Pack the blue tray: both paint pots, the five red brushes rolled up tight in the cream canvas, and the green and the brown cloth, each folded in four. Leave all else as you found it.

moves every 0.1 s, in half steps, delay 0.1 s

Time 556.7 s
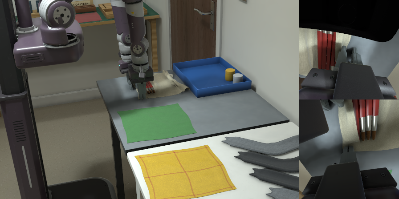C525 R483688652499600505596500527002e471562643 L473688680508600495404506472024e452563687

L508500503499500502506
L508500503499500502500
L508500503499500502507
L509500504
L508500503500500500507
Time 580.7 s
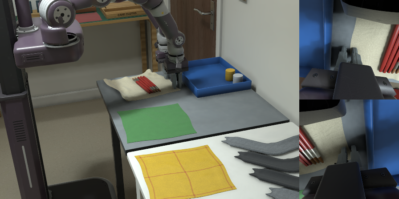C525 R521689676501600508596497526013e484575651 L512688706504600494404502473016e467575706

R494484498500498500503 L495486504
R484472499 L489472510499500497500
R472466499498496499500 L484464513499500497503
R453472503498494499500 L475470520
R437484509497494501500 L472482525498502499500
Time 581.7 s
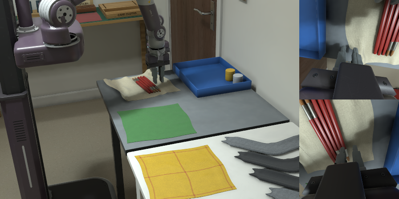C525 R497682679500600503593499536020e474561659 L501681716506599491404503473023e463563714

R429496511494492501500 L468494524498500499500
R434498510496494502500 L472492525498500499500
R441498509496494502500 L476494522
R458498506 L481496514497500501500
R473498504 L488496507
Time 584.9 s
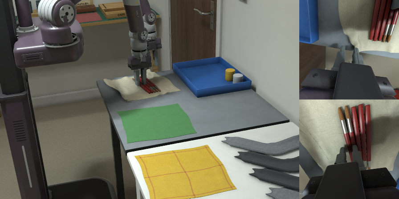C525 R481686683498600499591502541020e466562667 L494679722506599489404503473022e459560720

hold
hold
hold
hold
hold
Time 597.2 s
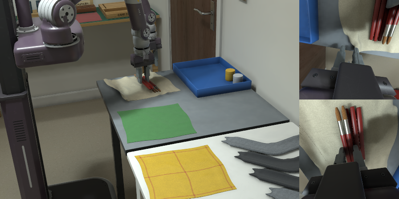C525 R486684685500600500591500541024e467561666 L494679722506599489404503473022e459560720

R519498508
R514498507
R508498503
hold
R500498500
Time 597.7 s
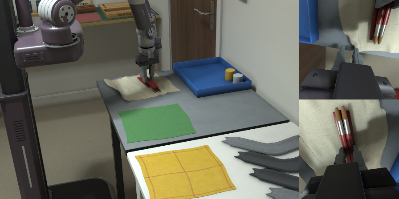C525 R490684687500600500591500541024e468563666 L494679722506599489404503473022e459560720

hold
hold
hold
hold
hold
R498498496
hold
hold
R498498499
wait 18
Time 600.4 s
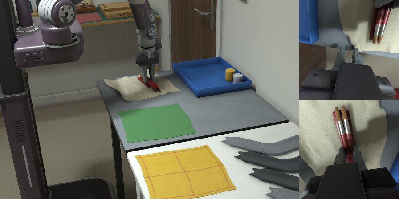C525 R490684687500600500591500541023e468563666 L494679722506599489404503473022e459560720

hold
hold
hold
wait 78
R498500499
R498502499
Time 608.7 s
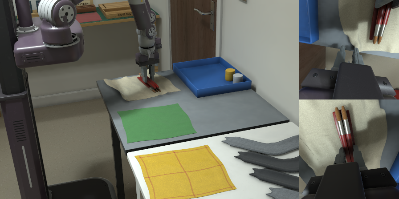C525 R490684687500600500591500541023e468563666 L494679722506599489404503473022e459560720

R498502499
R499502497
R499502497
R498504499
R500502500
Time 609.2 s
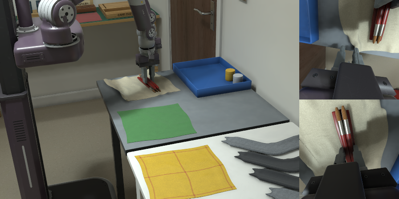C525 R490685687500600500591500541023e469564666 L494679722506599489404503473022e459560720

R500502500
R498498499
hold
hold
hold
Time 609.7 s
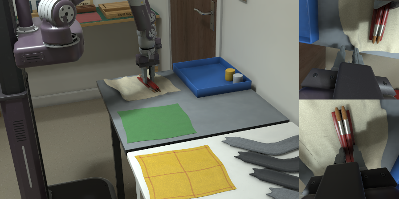C525 R490685687500600500591500541023e468564666 L494679722506599489404503473022e459560720

hold
hold
hold
hold
hold
R499498497500500500510
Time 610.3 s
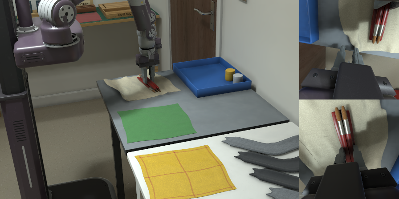C525 R490685687500600500591500541023e468564666 L494679722506599489404503473022e459560720

R499498497501500498504
hold
hold
R498498499500500500503
hold
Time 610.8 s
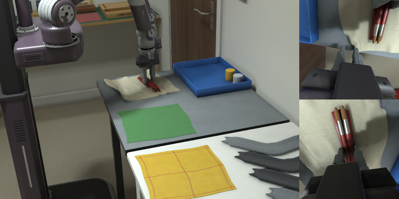C525 R490685687500600500591499541027e468564666 L494679722506599489404503473022e459560720

R498498499500500500505
hold
R498494499
R498488499
R498480499500500500504
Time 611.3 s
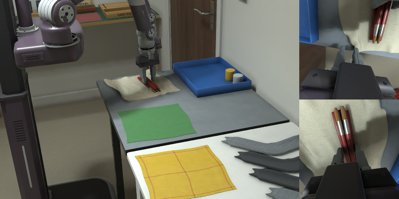C525 R490685687500600500591500541033e468563666 L494679722506599489404503473022e459560720

R498476496
R499472497
R498478499
hold
hold
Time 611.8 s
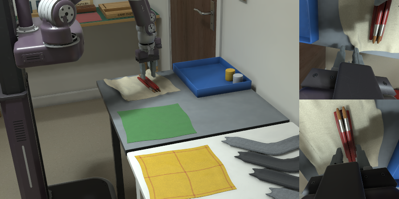C525 R490679687500600500591500541037e467559665 L494679722506599489404503473022e459560720

hold
hold
R499500497500500500503
R499504497500500500508
R499512497
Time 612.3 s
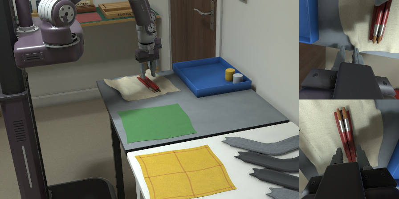C525 R490680687500600500591500541046e468559665 L494679722506599489404503473022e459560720

R498516499
R498522499
R498524499
R501522498500500500500
R499518497
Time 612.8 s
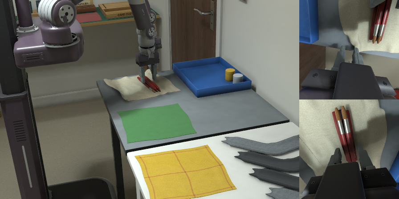C525 R490685687500600500591500541045e469565666 L494679722506599489404503473022e459560720

R498512499
R498508499
hold
hold
hold
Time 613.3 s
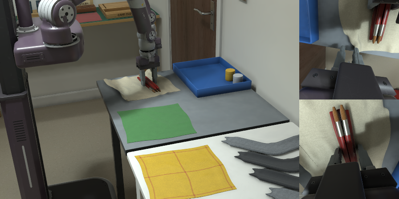C525 R490688687500600500591500541045e469567666 L494679722506599489404503473022e459560720

R497498498500500500496
R495500497500500500493
R492500495
R490498493
R487498494
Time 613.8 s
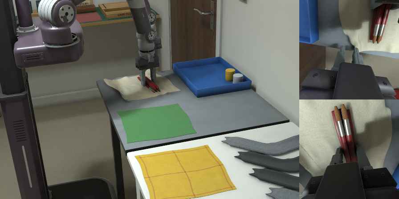C525 R489688686500600500591500541038e469566666 L494679722506599489404503473022e459560720

R486498493
R484498492
R484498492
R486498493
R488498492
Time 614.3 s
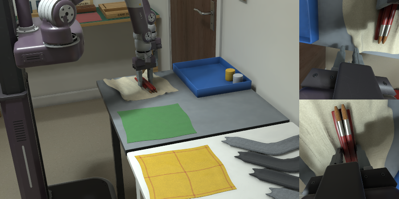C525 R486688685500600500591500541038e467565667 L494679722506599489404503473022e459560720

R490500493
hold
hold
hold
R498492499501500498507 L498498499500498500503
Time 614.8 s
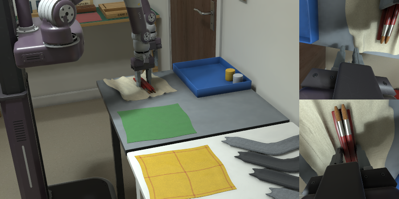C525 R485688684500600500591500541038e467565667 L494679722506599489404503473022e459560720

R497484498501500498509 L499498497500496500506
R497472498 L499498494500488500500
R499466497 L499498490499482502506
R512468493 L501498484501482503500
R523474486501500503505 L499500476502486504508
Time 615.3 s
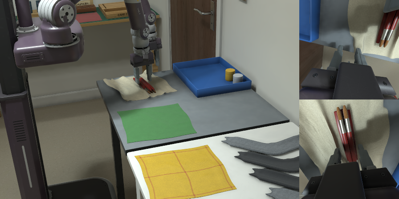C525 R485682684501600500591499541047e466559665 L494679721506599489407502463034e460560719

R538484482502500504500 L499500466502492504500
R547494478502500504503 L496500459502496504509
R550500475502500504500 L494500458502500504500
R551500476505500503503 L493502460501500506508
R550500475505500503500 L493502460
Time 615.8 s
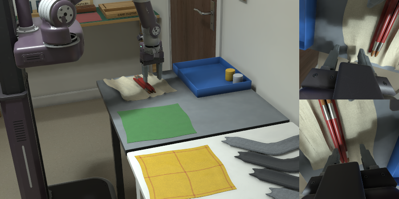C525 R497680678497600503591502541058e474560658 L493680711503600492409499459059e462560711

R549500477503500502500 L495502461501500503503
R538508482502500501500 L494508470502500504500
R525516488502500501500 L494516480
R510518495 L497518491
R503514499 L499514497
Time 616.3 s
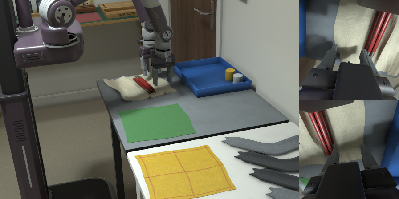C525 R506683674494600505591503541058e479565653 L493683704500600493409497459062e463562706

L497508501
L497502501
hold
hold
R498502499 L498500499
R498504499 L498502499
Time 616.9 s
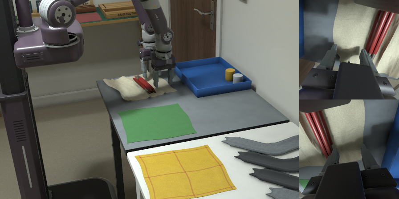C525 R506684674495600505591503541058e479566654 L493685705500600493409497459062e463564707

R498506499 L498506499
R498508499 L497508498500500500497
R497512501 L497510498
R497512501 L496508499
R497508501 L497506501
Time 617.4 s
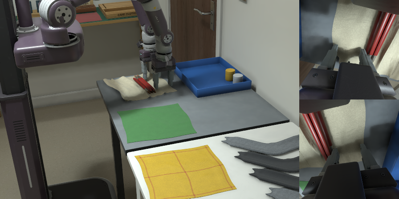C525 R506687674495600505591503541058e480568654 L492687704500600493409497459059e464566706

R498504499 L498504499
hold
hold
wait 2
R498500499 L498500499
R498502499 L498502499
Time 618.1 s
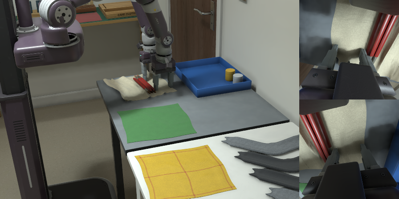C525 R506688674495600505591503541058e480569654 L492688704500600493409497459059e464566706

R498502499 L498502499
R497502501 L498502499
hold
R498502499500502500504 L500502500499502502504
R500502500
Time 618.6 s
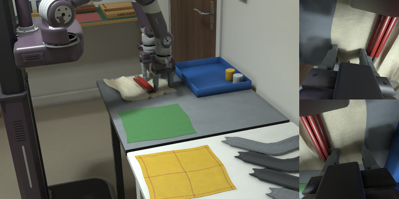C525 R506688675495600505591502541058e480570654 L492688704500600493409497459060e464567706

R502502501501500503506 L502504501500500500504
R503502502 L502502501
R503502502500500500504 L502502501499500502504
R503502502500500500500 L503502502
R502502501499500502504 L503502502499500502505
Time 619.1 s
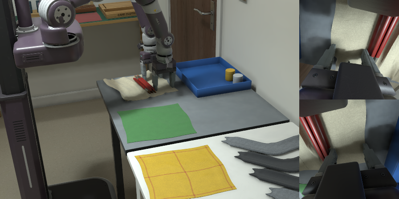C525 R507688675495600505591502540070e480570654 L493688705500600493409497459070e464567707

R503502499 L503502502
R504502501500500500505 L503502502500500500504
R504502501 L503502502
R503500502499500502504 L502502501499500502504
R503502502 L502502501
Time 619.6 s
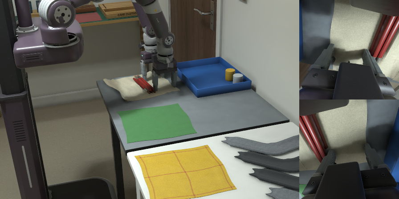C525 R508688675496600505592502540082e480571654 L494688705500600493409497459082e465568707

R503502502502498501504 L503502502499500502504
R502502501 L503502502
hold
R500500500499500502500
L498502499
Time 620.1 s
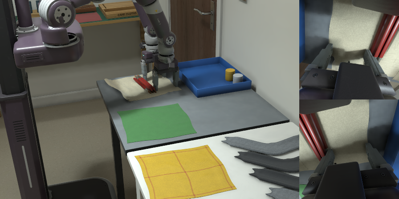C525 R509688676495600506591502541085e481571654 L495688706500600493409497459085e465568707

hold
hold
R500500500500500500497 L498502499500500500497
R502500501499500502487 L500502500500500500487
R506500502 L503500502
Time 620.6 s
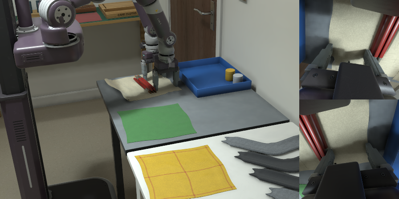C525 R509688676495600505591502541073e481571654 L496688706501600493409498459072e465568707

R508498503499500502487 L507500504497500501488
R509498504 L509498504
R511498505500500500489 L511498505500500500490
R511498505501500498500 L511500505501500498500
R511500505502500497497 L511500505502500497496
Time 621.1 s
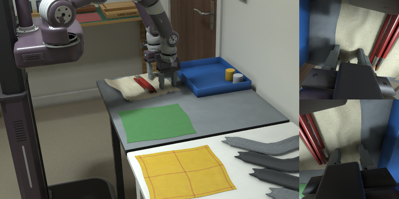C525 R512688677494600505591503541048e481573654 L498688707500600492409497459049e465569708

R508500503502500497500 L508500503502500497500
R503500502502500497497 L503500502
L500500500499500497500
hold
hold
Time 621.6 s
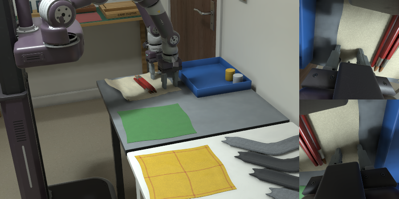C525 R513689678497600506591501541042e481573654 L500688708503600493409500459045e465569708

hold
hold
R500500500500500500503
R500502500 L500502500
hold
hold
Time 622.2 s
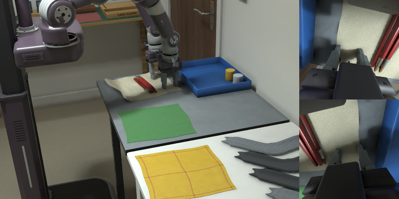C525 R513689678497600506591500541045e481573654 L500688708503600493409500459045e465570708

R498504499
R497504498500500500495 L498504499500500500495
R494502498 L495504497
R492502497499500502495 L492502497500500500495
R491502496 L491502496
R491504496500500500495 L492502497500500500495
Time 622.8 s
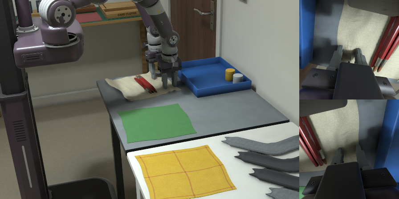C525 R513689678497600506591500541035e481573654 L499688708503600493409500459035e465569708

R489502495 L491504496
R489502495501500503495 L491502496500500500495
R491502496 L491502496
R493504496499500502494 L493502496500500500495
R492504495 L491504496
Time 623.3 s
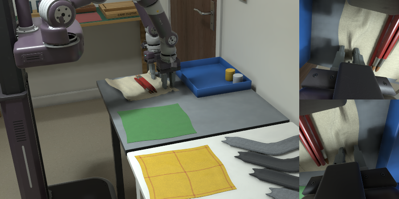C525 R512689677497600506591500541020e481572654 L498688707503600493409500459021e465569708

R489504495500500500495 L491502496500500500495
R489504495 L489502495
R489502495499500502495 L492504495500500500495
R491504496 L492504495
R491504496502500501497 L491502496499500502496
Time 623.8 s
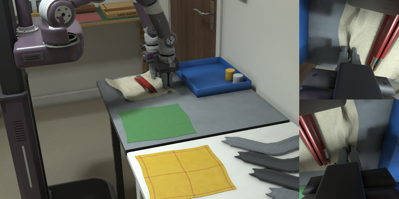C525 R510689676497600506591500541011e480571654 L497688706503600494409500459011e465568707

R491504496 L491502496
R491504496 L492504497500500500495
R489502495499500502500 L491504496
L491502496
R495504497499500502495
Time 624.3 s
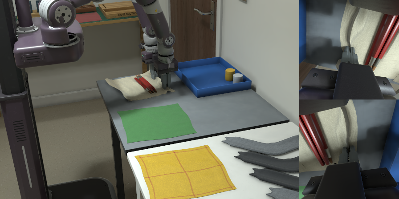C525 R509689676497600506591500541007e480570654 L495688706503600494409500459002e464567707

hold
L497504498
R497502498
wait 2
R496498499501500498500 L497500498498502499500
R494492498502500497500 L495494497499502497500
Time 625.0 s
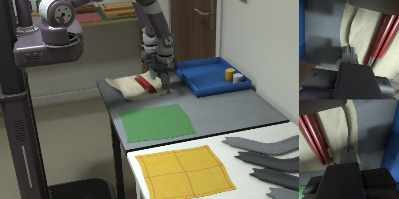C525 R508689676497600506591500541002e480570654 L495688706503600494409500459002e464567707

R492482497503500495500 L492482497502500494500
R489472495504500491500 L491470496504500491500
R486466493507498486500 L484464495506500487500
R481464492509498482500 L479464491508500481500
R479468491511500479500 L478468490510500478500
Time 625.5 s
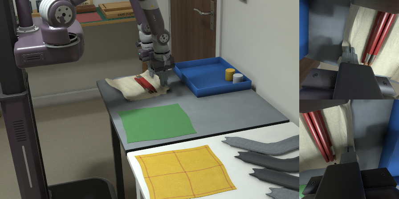C525 R506683675505599511591491541002e477561653 L493683705511599497409509460002e460559704

R476472489510500478500 L476474489510500478500
R475480486508500477500 L473480490510500478500
R474486485509500479500 L473484490509500479500
R475494486507500486500 L479490491508500484500
R480498490504500491500 L487494494505500489500
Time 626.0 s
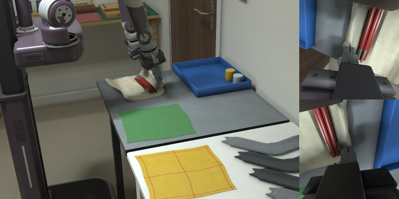C525 R501677672525595519587469539002e459560643 L487677702530595505413530461002e454554699

R489500495 L494498498
R494500498501500498500 L497500501501500498500
hold
R497500498 L498498499
hold
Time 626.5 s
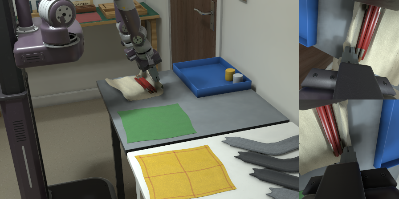C525 R499677672528594520586466539002e456561641 L486677702534594507414534462002e453554698

hold
R497498498501500498500 L494498498501500498500
R493496496501502496500 L491496496502500494500
R488494490501502491500 L487494491504498491500
R479494489504500486500e469504485 L480494490505498489500
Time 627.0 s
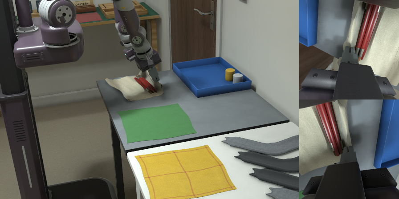C525 R498677671530593520585464538002e453561640 L485676701536593508415536462002e452554696

R476498489507500486500 L476496489507500486500
R473502494510500485500 L474502488508500484500
R472508491508500484500 L474508488508500484500
R475512491508500481500e503508514 L476514489506500483500
R479516491508500481500e506516516 L479518491508500481500
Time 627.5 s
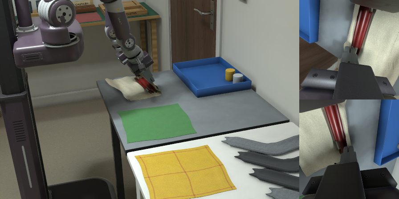C525 R492677668542587526579451535002e449562639 L479677698548587514421549464002e450558689

R484520492509500479500e510528518 L481520492509500479500
R487522494509500479500 L487520494509500479500
R491520496509500482500 L491518496508500481500
R495512497507500486500e505528510 L494512498507500486500
R497506498504500491500e507520512 L496508499504500491500e497518486
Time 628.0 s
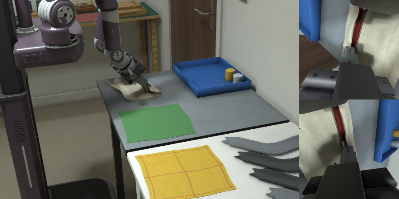C525 R489683667556576533570436531002e450570643 L476682697561576520430564468002e448570680

R498502499502500494500 L498504499502500494500
L500500500
hold
hold
hold
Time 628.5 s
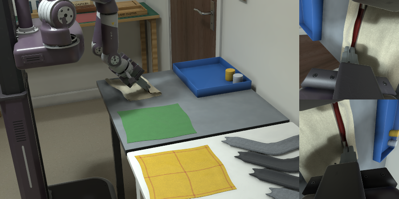C525 R489683667559574533568433530002e450571644 L476683697564574521433567469002e448572680

hold
R499500502
hold
hold
hold
